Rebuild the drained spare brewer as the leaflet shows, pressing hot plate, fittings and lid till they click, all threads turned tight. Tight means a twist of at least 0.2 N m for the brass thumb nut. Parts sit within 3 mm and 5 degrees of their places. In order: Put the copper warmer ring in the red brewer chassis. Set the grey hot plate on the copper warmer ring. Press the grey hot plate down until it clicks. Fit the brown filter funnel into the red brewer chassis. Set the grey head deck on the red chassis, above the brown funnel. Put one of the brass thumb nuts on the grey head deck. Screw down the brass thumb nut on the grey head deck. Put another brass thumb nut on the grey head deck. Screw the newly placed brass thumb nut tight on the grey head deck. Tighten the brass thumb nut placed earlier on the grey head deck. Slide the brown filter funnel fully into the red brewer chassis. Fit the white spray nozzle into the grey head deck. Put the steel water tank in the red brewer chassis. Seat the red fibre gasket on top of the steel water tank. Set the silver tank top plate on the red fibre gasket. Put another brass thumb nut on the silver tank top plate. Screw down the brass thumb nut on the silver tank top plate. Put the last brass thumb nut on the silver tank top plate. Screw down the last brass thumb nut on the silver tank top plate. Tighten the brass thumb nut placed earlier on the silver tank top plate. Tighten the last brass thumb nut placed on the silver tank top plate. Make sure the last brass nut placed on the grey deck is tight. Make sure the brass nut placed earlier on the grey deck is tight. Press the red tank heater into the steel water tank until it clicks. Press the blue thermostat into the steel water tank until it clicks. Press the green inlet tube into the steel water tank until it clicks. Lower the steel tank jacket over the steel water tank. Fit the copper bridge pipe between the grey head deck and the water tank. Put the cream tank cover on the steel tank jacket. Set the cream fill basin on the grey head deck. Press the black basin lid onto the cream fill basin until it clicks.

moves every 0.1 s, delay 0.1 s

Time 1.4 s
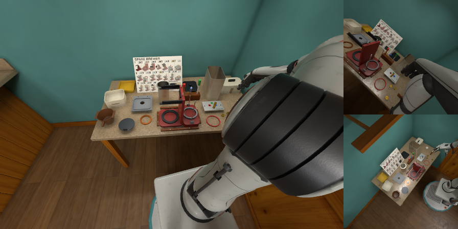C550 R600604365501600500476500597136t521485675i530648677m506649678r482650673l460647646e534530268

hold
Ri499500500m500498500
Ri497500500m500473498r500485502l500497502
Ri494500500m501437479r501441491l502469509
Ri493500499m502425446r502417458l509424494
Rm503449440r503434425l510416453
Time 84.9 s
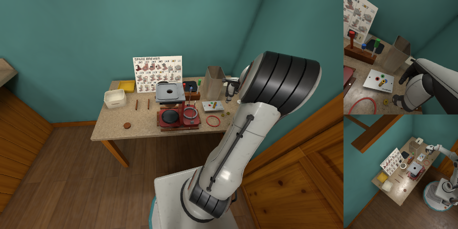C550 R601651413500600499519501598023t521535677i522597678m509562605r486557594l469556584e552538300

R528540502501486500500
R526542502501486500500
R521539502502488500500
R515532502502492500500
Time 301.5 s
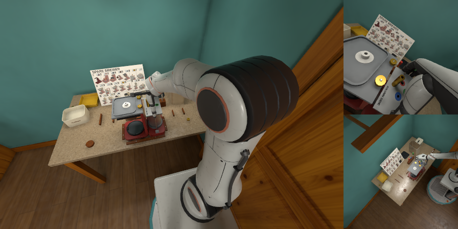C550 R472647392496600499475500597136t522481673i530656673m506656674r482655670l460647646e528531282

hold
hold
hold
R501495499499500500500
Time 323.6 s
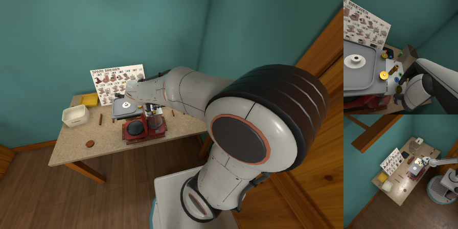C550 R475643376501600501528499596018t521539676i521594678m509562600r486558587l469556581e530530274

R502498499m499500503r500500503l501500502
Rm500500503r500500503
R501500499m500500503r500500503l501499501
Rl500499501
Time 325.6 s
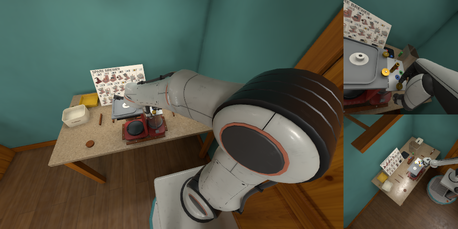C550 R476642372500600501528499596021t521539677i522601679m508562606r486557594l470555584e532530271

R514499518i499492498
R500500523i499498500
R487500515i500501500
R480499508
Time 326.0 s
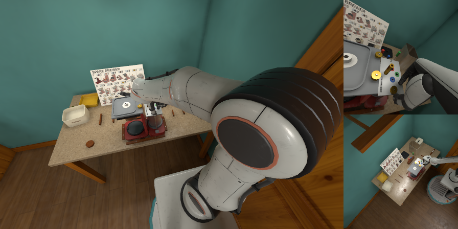C550 R479642378500600500528500596018t520538677i522594678m508561606r486557594l470555584e532530272

R478499506m499501500
R481499496t505505499
R487499480t504506499m499500500
R500499476t501501500i501500500m499500500
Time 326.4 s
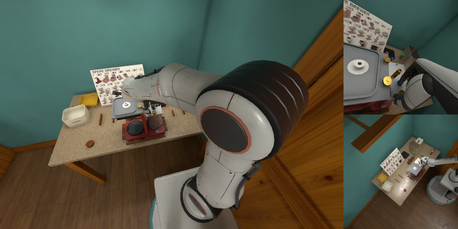C550 R471642378500600500528500596018t522539677i523594678m507562606r486557594l470555584e528531276

R514499485
R523500492t499499500m499500500
R527501492m499500500
R523500502i498493499
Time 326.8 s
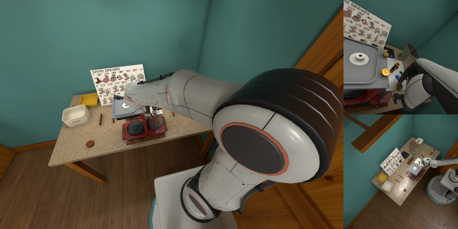C550 R476642372500600501527499596021t522539677i525601679m506562606r486557594l470555584e532530271

R515499518i499491499
R500500523i501496500
R487500515i501498500m499500501
R480499508i502500500
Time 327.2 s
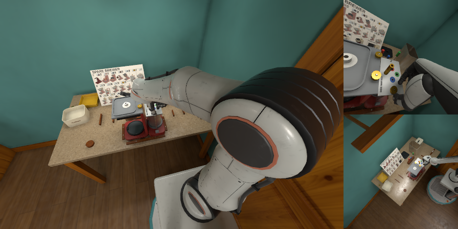C550 R479643378500600500528500596019t520538677i525594678m506561605r486557594l470555584e532530272

R478499506
R481499496t504505500m499501500
R487499480t503506500
R500499476t501501500
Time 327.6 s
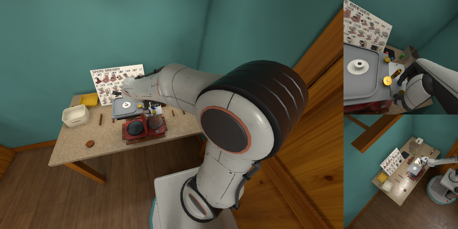C550 R471642378500600500528500596018t522539677i527594678m505562605r486557594l470555584e528531276

R514499484t500499500
R523500491t499499500m499500500
R527500493
R523500503i498493499
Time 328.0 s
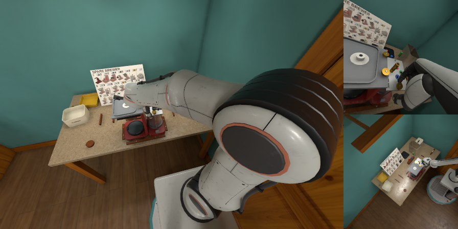C550 R476642372500600501527499596022t522539677i528601680m504562605r486557594l470555584e533530271

R515500518i498491498
R501500523
R487500515i500498500
R479499508i501499500m499501501
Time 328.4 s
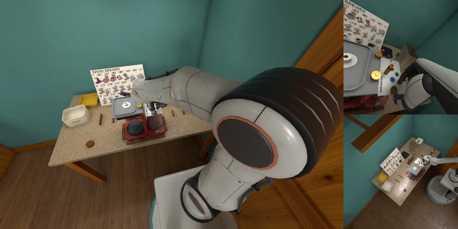C550 R480642378500600500528500596019t520538677i527595678m504561604r486557594l470555584e532530272

R477499506
R481499496t505505499
R488499480t504505499
R501499476t501501500i500499500
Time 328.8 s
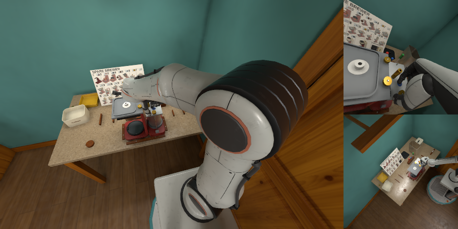C550 R471642378500600500528500596018t522539677i528595678m503561604r486557594l470555584e528531276

R514499484t499500500
R522500492m499501501
R526500493
R521501497i497494499
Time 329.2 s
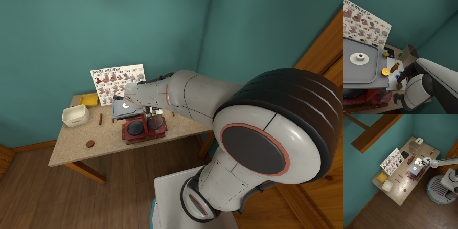C550 R476642372500600501527499596021t522539677i530601679m503562605r486557594l470555584e533530271

R510500505i496490498
R497499511i497491498
R490500510i499496499
R491500506i501498500
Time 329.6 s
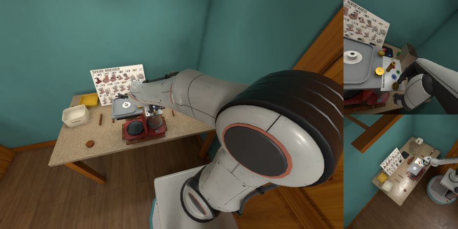C550 R478642374500600500528500596017t521539676i528595678m503561604r486557594l470555584e533530270

Ri501499500m499501502
hold
hold
R501499500
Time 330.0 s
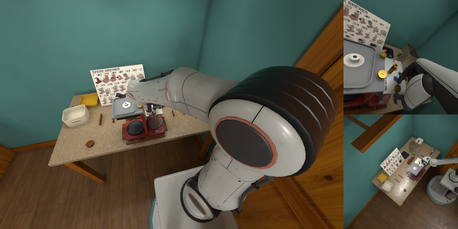C550 R477642375500600500528500596018t521539676i530596678m502561604r486557594l470555584e531530273

hold
Rm499501501
Ri500499500
hold
hold
hold
hold
Rr499500500
Rm500501501
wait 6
R505499498
R509499499i500498500
R512498504
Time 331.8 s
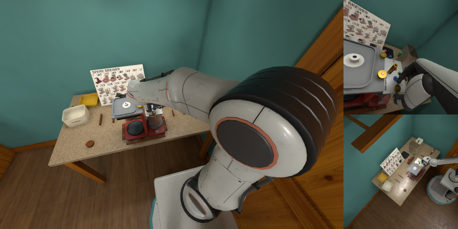C550 R477642375500600500528500596018t521539676i531596678m502561605r485557594l470555585e532530272

R511498510
R499499510
R486500508
R478500507t501500500
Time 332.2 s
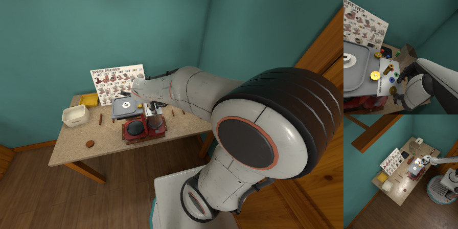C550 R480642378500600500528500596019t520539677i531596679m502561605r485557594l470555585e531530273

R477500505t505503500
R482500491t506506500
R490500477
R505499478t500501500
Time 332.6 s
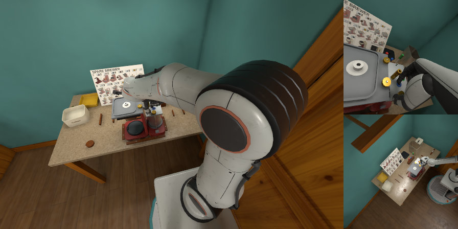C550 R471642378500600500528500596019t522539677i531596679m502561605r485557594l470555585e528531276

R517499487t499499500
R524499493
R525500495i498498500r501500500
R521501508i496493499
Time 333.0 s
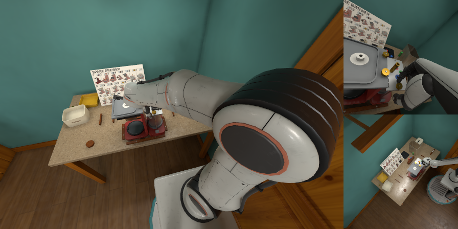C550 R476642372500600501528499596021t522539677i532600679m502562605r485557594l470555585e533530270

R511500521i496492498
R495500521500500499500i498495499
R484499513i500498500
R478499507m499501501
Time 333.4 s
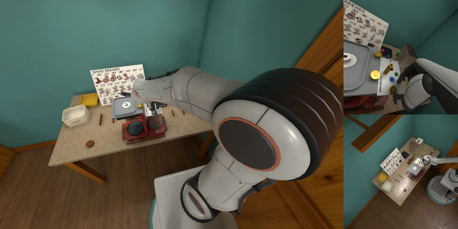C550 R480642378500600500528500596019t521538677i530596678m502561604r486557594l470555584e531530272

R478499504t505504499i500498499r499500500
R482500491t506507499
R491499477
R505499478t500501500
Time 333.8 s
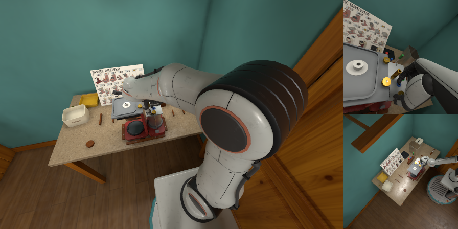C550 R471642378501600500528499596018t522539676i531595678m501561605r485557594l470555584e528531276

R517499488t499499500
R523500493
R524500495t499499500
R520501507i497494499
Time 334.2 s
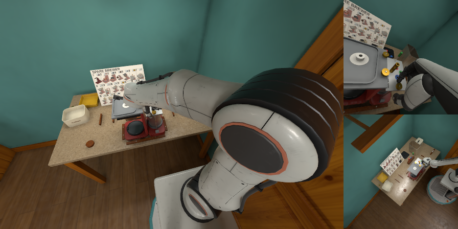C550 R476642372500600502527498596020t522539676i532599679m501562605r485557594l470555585e533530270

R511500521i496492499
R496500521i498496500
R485500512i500497500
R479499507
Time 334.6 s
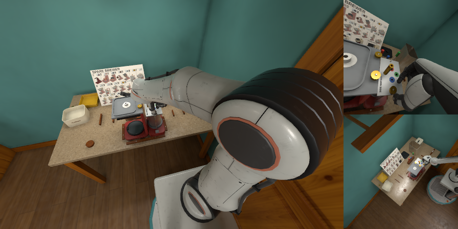C550 R481642378500600501528499596019t521539676i530597678m501561604r485557594l470555584e531530273

R478499505t505503500i500497499
R482500491t506506500
R490500477t503505500i499498500m500501501
R504499477t500501500
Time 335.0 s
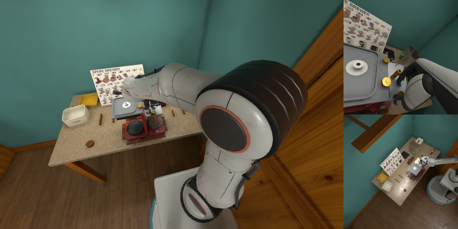C550 R472642378501600500528499596019t522538677i532596678m501561604r485557594l470555584e528531276

R517498487r499500500
R524499493t499499500
R524500496
R520501508i497493499
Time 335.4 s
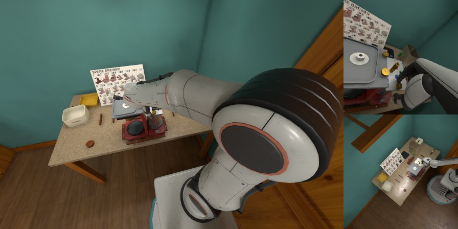C550 R476642372500600502527498596020t522539677i532600679m501561605r484557594l469555585e533530270

R511500521i496492498
R496499521i498495499
R484499512i500497500
R478499507
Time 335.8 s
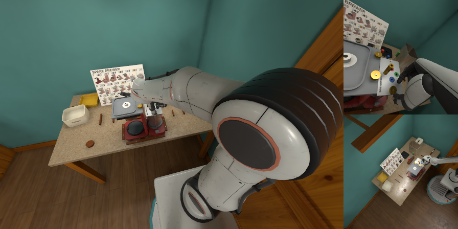C550 R480642378500600500528500596019t521539677i530596678m501561604r484557594l469555585e531530272

R478499504
R483500491t505506499
R491500478t503504499i499497499
R504499478t500501500
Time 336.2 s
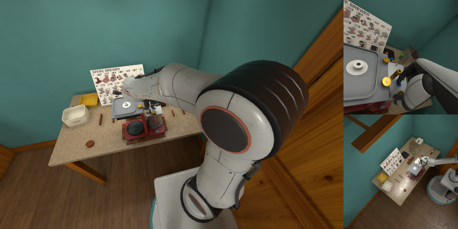C550 R472642378501600500528499596019t521538677i531597679m501561604r484557594l469555585e528531276

R516499487
R524500492t499499500
R524500494
R517501500i497494499
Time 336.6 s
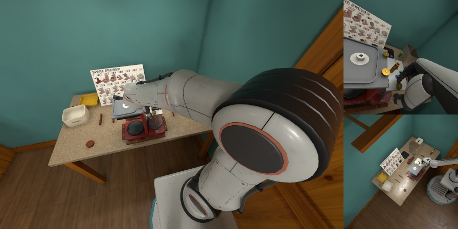C550 R476642372500600502527498596020t521539677i532599679m501561605r484557594l469555585e533530270

R506501508i496492499
R495500511i496492499
R490499509i499496499
R492499504i501498499
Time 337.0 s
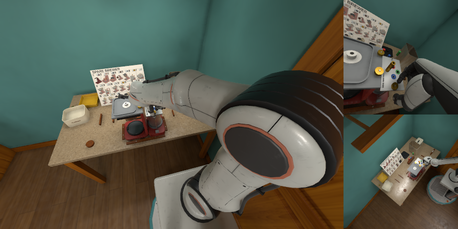C550 R479642374500600501528499596018t521539676i530596679m501561604r484557594l469555585e533530271

Ri501498500m499501501
Rm499501501
Rm500501501
hold
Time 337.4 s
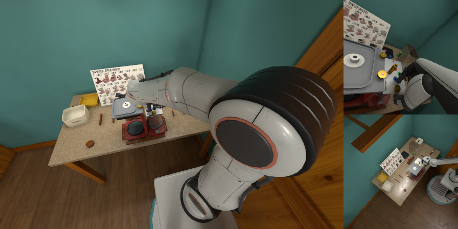C550 R477642376501600501528499596019t521539676i532596679m500561604r484557594l469555585e531530272

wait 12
Ri498498499
hold
R503500500
R507500498500500501500
R510499500
R512499507
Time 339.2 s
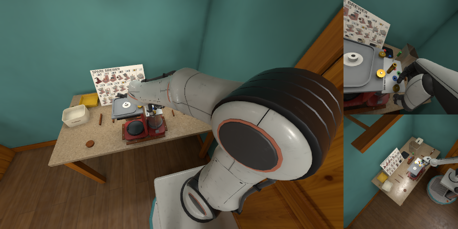C550 R478642375500600501528499596018t521539676i531596678m501561604r484557594l469555585e532530272

R507500511
R494500509
R482499507
R477499507i499498500
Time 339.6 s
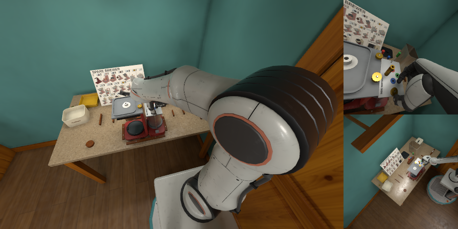C550 R478642379500600500528500596021t518536677i531596678m501561604r484557594l469555585e531530273

R478499500t505505500
R484500484500500500500t505507500
R496500475t502503500
R511499482t499500500
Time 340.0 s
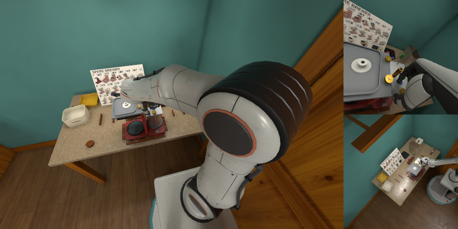C550 R471642375500600500528500596018t522540677i531596678m501561604r484557594l469555585e528531276

R521499490t499499500i500498500
R525499493
R522500496i498496499m499501501
R513501503i496492499r501500500
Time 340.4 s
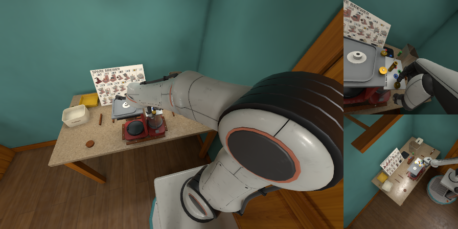C550 R478642372499600501527499596021t521539677i532601679m501561604r484557594l469555585e534530269

R501501510i496491499
R492500511i497494499
R490499507i499496499m500501501
R494499503i500497499
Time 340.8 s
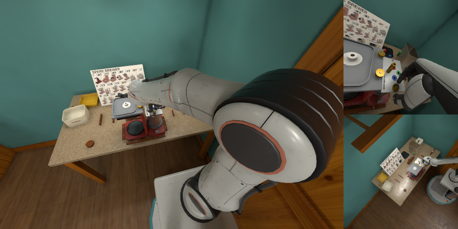C550 R478642375500600500528500596018t521539677i530596679m500560604r485557594l469555584e532530271

Ri500498500
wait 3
Rm500501501r499500500
hold
hold
Rr499500500
hold
Rr500501500
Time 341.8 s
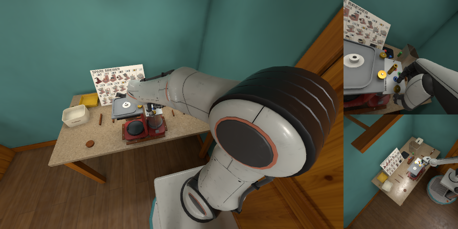C550 R477642376500600500528500596018t521539677i531597679m501561604r484557594l469555585e531530272

hold
Rm501501501
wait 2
Rm500501502r499500500
hold
R501496499
R501491499m500501501
R501481500
R501472500
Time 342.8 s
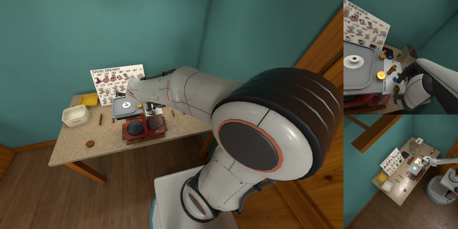C550 R477640375500600500528500596018t521539677i531596679m501561604r483557594l469555585e532530272

R501464500
R500462500
R500468500
R501479500
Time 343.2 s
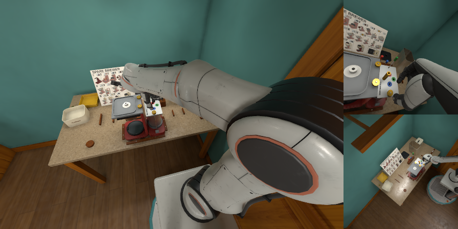C550 R477626376500600501528499596018t521539677i531596679m501561604r483557594l469555585e536530267

R501490500
hold
hold
hold
hold
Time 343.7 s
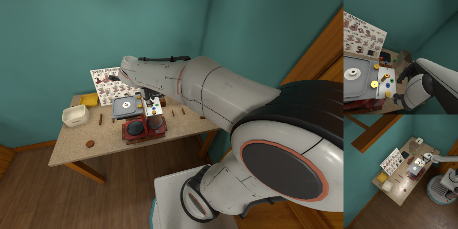C550 R477621376500600501528500596018t521539677i531596679m501561604r483557594l469555585e537530266

B503504500
B507512500
R499500500 B512520500
B518528500
